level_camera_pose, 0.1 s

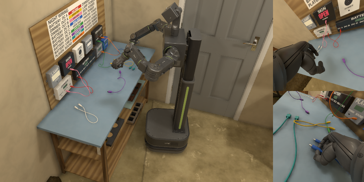R -21 1352 2191, 23 93 -30, -82 2 -57, 0, tips 15 30 90, 16 47 91, 5 36 55, -8 33 50, -18 33 45. L -116 1058 1544, -4 99 13, 96 0 27, 12, tips 14 -22 91, 14 -57 91, 5 -36 62, -8 -34 56, -18 -33 50. Base. Camera 2120, 2 64 77, 100 -3 0
R495838798523593470418502443000t500500500i500500500m500500500r500500500l500500500 L471765636496599513596500527012t500500500i500500500m500500500r500500500l500500500 B500500500

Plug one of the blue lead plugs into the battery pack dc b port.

R493827799526589463413506452000t504522484i505479483m500501498r500500499l500500499 L471764636496599513596500527012m499500500r500499500
